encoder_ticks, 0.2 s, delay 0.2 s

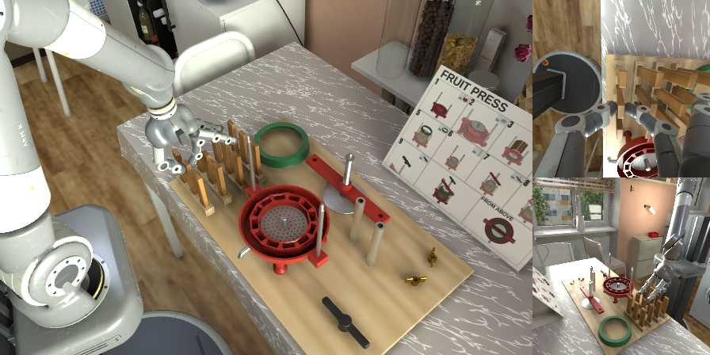R joints -31 7 14 133 -18 41 28, 350 259 146, 9 2 -100, 97 21 9, 9, tips 0 -18 176, 30 121 160, 0 14 179, -30 124 157. Torso joints 706. Camera 265 -472 899, 24 60 -76, 90 -42 -5
1700,2132,2205,3567,1838,2515,2362,9,0,-18,176,30,121,160,0,14,179,-30,124,157,706

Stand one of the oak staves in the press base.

1724,2018,2201,3501,1839,2724,2235,0,0,1,168,30,112,168,0,-15,163,-30,113,166,706
